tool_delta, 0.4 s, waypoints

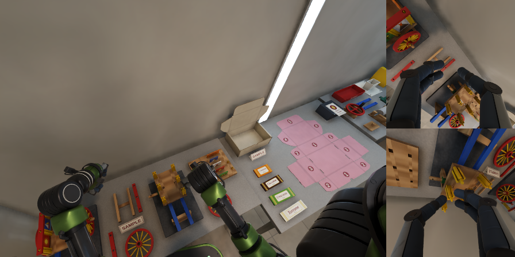R -23 755 314, -43 89 13, -61 -18 -77, 14, tips 0 -16 146, 12 15 147, -12 15 146. L -364 672 278, -19 94 30, 34 -22 91, 26, tips 0 22 145, 12 -20 146, -12 -21 146. Base. Head -10 51. Camera 1793, 0 78 62, 100 0 0

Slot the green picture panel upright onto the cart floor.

R509467506499457568499t500500500i500500500m500500500 L500500500500500500499t500500500i500500500m500501500 B500500500
